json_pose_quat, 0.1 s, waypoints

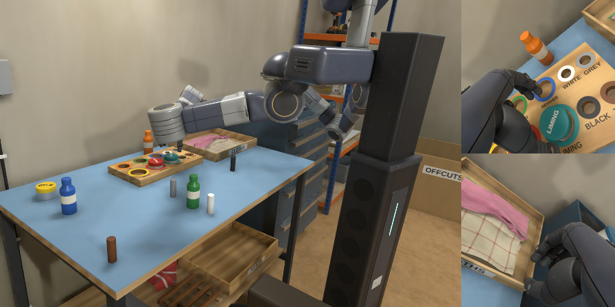R 594 -158 167, 14 -1 -99, 96 23 13, 24, tips 15 27 124, 21 66 125, 4 66 125, -12 67 122, -27 69 109. L 575 282 89, 0 0 -100, -95 -31 0, 74, tips 15 -2 125, 24 -91 126, 7 -92 125, -10 -40 66, -22 -39 60. Base. Camera -520 827 501, 75 -57 -33, -59 -81 7
{"right": {"position": [0.594, -0.158, 0.167], "rotation": [0.056, 0.618, 0.783, 0.041], "gripper": 0.024, "thumb": [0.015, 0.027, 0.124], "index": [0.021, 0.066, 0.125], "middle": [0.004, 0.066, 0.125], "ring": [-0.012, 0.067, 0.122], "little": [-0.027, 0.069, 0.109]}, "left": {"position": [0.575, 0.282, 0.089], "rotation": [0.001, 0.808, -0.589, -0.001], "gripper": 0.074, "thumb": [0.015, -0.002, 0.125], "index": [0.024, -0.091, 0.126], "middle": [0.007, -0.092, 0.125], "ring": [-0.010, -0.040, 0.066], "little": [-0.022, -0.039, 0.060]}, "base": [0.000, 0.000, 0.000]}

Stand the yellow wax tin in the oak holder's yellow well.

{"right": {"position": [0.594, -0.157, 0.168], "rotation": [0.060, 0.617, 0.783, 0.044], "gripper": 0.023}, "left": {"position": [0.570, 0.310, 0.089], "rotation": [0.003, 0.810, -0.587, 0.000], "thumb": [0.015, -0.002, 0.124], "middle": [0.006, -0.092, 0.125], "ring": [-0.010, -0.041, 0.065], "little": [-0.021, -0.039, 0.059]}}
